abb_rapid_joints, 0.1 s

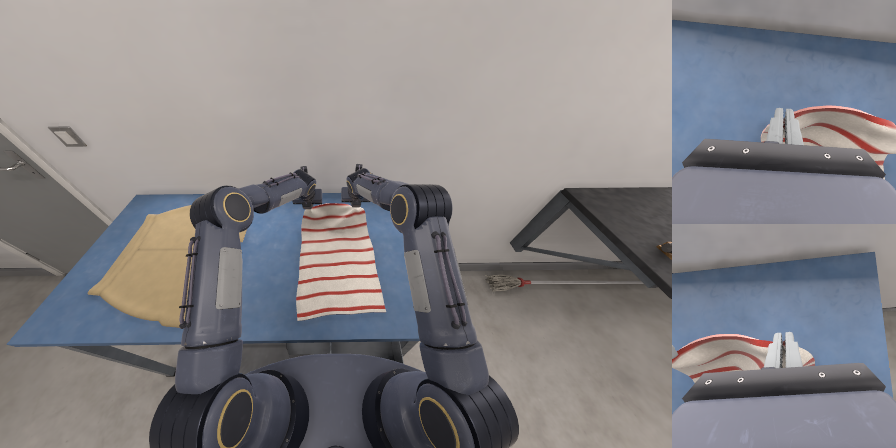R joints -16 67 -10 54 -26 36 27, 740 -82 318, 49 0 -87, 0 -100 0, 4. L joints -5 66 12 56 -52 42 37, 735 102 311, 47 0 -88, 0 -100 0, 3. Torso joints 593. Base. Camera 54 -1 960, 66 -1 -75, -1 -100 0
T_ROB_R: MoveAbsJ [-16.1,67.0,-10.0,54.4,-26.3,35.8,27.1], vmax, fine, tool0;
T_ROB_R: g_MoveTo 4.4;
T_ROB_L: MoveAbsJ [-4.6,66.3,11.6,55.7,-51.6,41.6,36.7], vmax, fine, tool0;
T_ROB_L: g_MoveTo 3.0;
Set_torso [592.7];
Set_base [0.0,0.0,0.0];

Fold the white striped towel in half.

T_ROB_R: MoveAbsJ [-16.5,64.0,-9.2,56.4,-25.5,39.2,26.1], vmax, fine, tool0;
T_ROB_R: g_MoveTo 0.0;
T_ROB_L: MoveAbsJ [-5.1,63.1,12.1,58.9,-50.5,43.8,36.8], vmax, fine, tool0;
T_ROB_L: g_MoveTo 1.3;
Set_base [0.1,0.0,0.0];
